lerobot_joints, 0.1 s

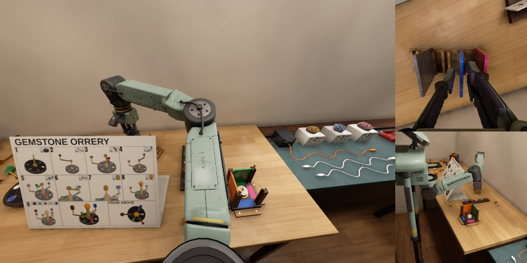R joints 0 108 -91 73 -72 94 -96, 702 369 92, 0 0 -100, 19 98 0, 22. Torso joints 591. Base. Camera 242 9 512, 78 8 -62, 10 -99 0
{"j1.pos": 0.2, "j2.pos": 108.1, "j3.pos": -90.9, "j4.pos": 73.2, "j5.pos": -72.3, "j6.pos": 94.3, "j7.pos": -95.7, "grip.pos": 18, "t1.pos": 590.6, "forward.pos": 0.0, "left.pos": 0.0, "turn_left.pos": 0.0}

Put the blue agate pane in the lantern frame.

{"j1.pos": 0.2, "j2.pos": 107.9, "j3.pos": -91.0, "j4.pos": 73.3, "j5.pos": -72.4, "j6.pos": 94.1, "j7.pos": -95.7, "grip.pos": 18, "t1.pos": 590.7, "forward.pos": -0.1, "left.pos": 0.0, "turn_left.pos": 0.0}
